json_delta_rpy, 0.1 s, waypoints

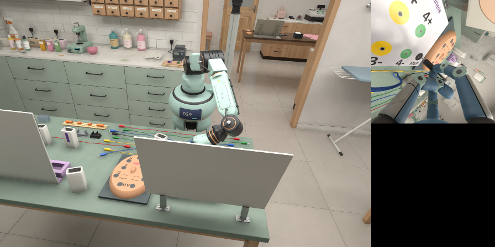R 654 13 114, 19 -77 -61, 13 -60 79, 14, tips 0 28 102, 7 3 144, -8 4 144. Base. Camera 1378 95 755, -84 -8 -54, -12 99 4

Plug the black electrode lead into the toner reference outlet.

{"arm": {"position": {"x": -2.0, "y": -0.9, "z": -3.3}, "rotation": {"roll": 0.5, "pitch": 0.2, "yaw": 0.2}, "grip": 0.00, "thumb": {"thumb_x": 0.0, "thumb_y": 0.0, "thumb_z": -0.1}, "index": {"index_x": -8.8, "index_y": -0.9, "index_z": -4.0}, "middle": {"middle_x": 9.0, "middle_y": -0.9, "middle_z": -4.0}}, "base": {"forward": 0.5, "left": -0.1, "turn_left": 0.0}}
